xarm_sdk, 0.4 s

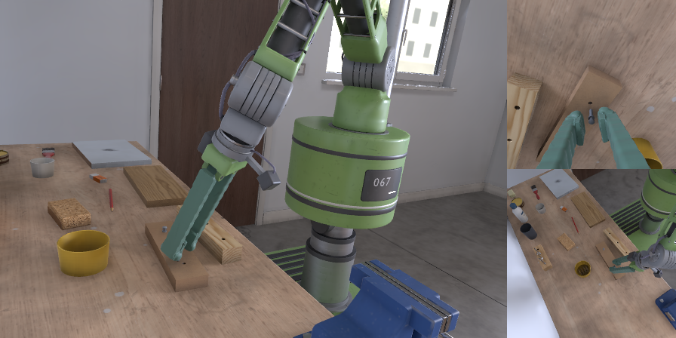R 289 -624 944, -37 -21 -91, 54 -84 -3, 21. Camera 925 -879 1296, -81 51 -28, 50 86 10
arm.set_servo_cartesian([288.8, -624.4, 944.1, -178.3, 25.0, 33.2])
arm.set_gripper_position(130)

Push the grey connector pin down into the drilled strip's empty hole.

arm.set_servo_cartesian([282.3, -628.8, 947.9, -179.8, 23.6, 32.6])
